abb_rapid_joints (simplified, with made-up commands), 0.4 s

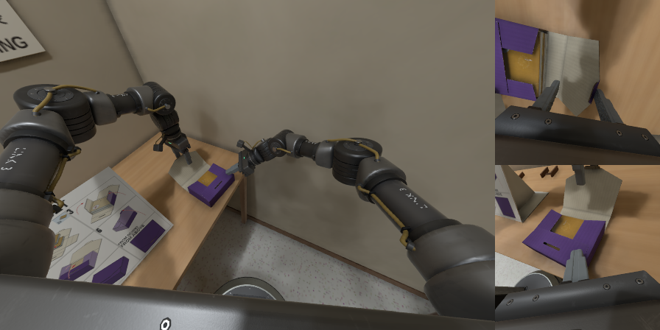R joints 75 3 -102 56 -30 30 -123, 582 123 883, -12 79 -60, 99 13 -3, 0. L joints 94 31 -112 67 -72 13 97, 617 333 917, -2 -4 -100, 49 87 -4, 66. Torso joints 768. Camera 127 6 1461, 65 5 -75, 7 -100 0
T_ROB_R: MoveAbsJ [74.6,2.8,-102.2,55.9,-30.2,30.2,-123.3], v10, fine, tool0;
T_ROB_R: g_MoveTo 0.0;
T_ROB_L: MoveAbsJ [93.7,30.6,-112.0,66.7,-72.4,13.2,97.4], v10, fine, tool0;
T_ROB_L: g_MoveTo 66.0;
Set_torso [767.9];

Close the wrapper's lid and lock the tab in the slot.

T_ROB_R: MoveAbsJ [74.1,2.3,-102.7,55.0,-30.3,30.1,-123.3], v10, fine, tool0;
T_ROB_R: g_MoveTo 0.2;
T_ROB_L: MoveAbsJ [99.8,30.8,-112.3,82.3,-71.4,16.8,112.1], v300, fine, tool0;
T_ROB_L: g_MoveTo 65.4;
Set_torso [770.5];
